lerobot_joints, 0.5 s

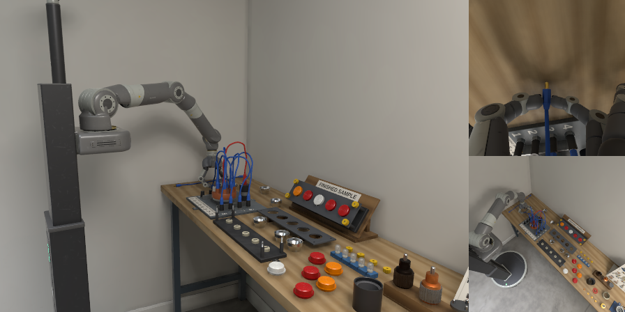R joints -21 78 3 57 -27 60 36, 683 224 9, -6 -14 -99, 92 -39 0, 11, tips 0 -19 158, 30 124 157, 0 16 160, -30 125 157. Torso joints 978. Base. Camera -228 -1531 558, 51 84 -18, 86 -51 1
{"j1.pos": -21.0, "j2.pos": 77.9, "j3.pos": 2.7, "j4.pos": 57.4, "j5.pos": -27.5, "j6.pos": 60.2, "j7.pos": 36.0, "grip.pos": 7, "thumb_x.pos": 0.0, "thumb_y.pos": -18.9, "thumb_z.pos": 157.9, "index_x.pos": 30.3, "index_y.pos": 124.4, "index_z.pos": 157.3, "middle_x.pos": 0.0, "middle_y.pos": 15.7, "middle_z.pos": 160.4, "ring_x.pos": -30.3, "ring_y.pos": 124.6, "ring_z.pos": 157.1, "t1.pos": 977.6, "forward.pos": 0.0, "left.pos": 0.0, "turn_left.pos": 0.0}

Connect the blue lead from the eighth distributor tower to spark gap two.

{"j1.pos": -21.8, "j2.pos": 76.2, "j3.pos": 2.1, "j4.pos": 59.2, "j5.pos": -28.3, "j6.pos": 60.4, "j7.pos": 35.4, "grip.pos": 0, "thumb_x.pos": 0.0, "thumb_y.pos": -0.7, "thumb_z.pos": 145.6, "index_x.pos": 30.3, "index_y.pos": 109.4, "index_z.pos": 169.0, "middle_x.pos": 0.0, "middle_y.pos": -13.9, "middle_z.pos": 139.0, "ring_x.pos": -30.3, "ring_y.pos": 109.9, "ring_z.pos": 168.9, "t1.pos": 977.7, "forward.pos": 0.0, "left.pos": 0.0, "turn_left.pos": 0.0}
